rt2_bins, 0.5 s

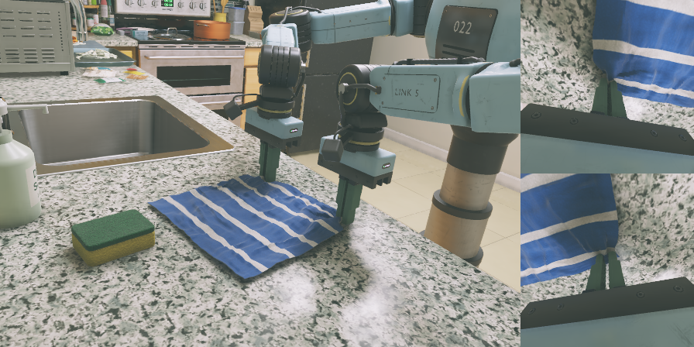R 443 -39 928, 1 -1 -100, 40 -92 2, 7. L 360 136 928, 0 1 -100, 41 -91 0, 3. Camera 684 697 1255, -27 -88 -39, -96 26 8

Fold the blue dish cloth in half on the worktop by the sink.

0 128 129 130 128 128 128 239 128 128 131 128 128 128 242
